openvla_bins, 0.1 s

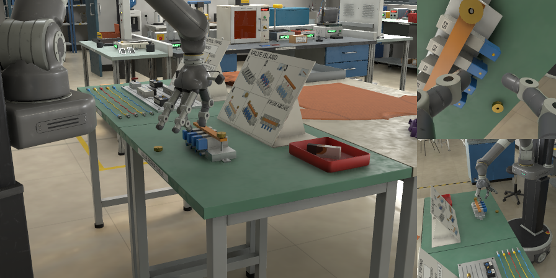R -39 -50 1515, 2 96 28, -60 24 -76, 39, tips 0 -33 176, 30 125 157, 0 30 178, -30 124 157. Camera 1289, -1 -96 -29

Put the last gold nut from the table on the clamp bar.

112 132 136 127 89 117 67 128 128 128 128 128 128 128 128 128 128 128 128
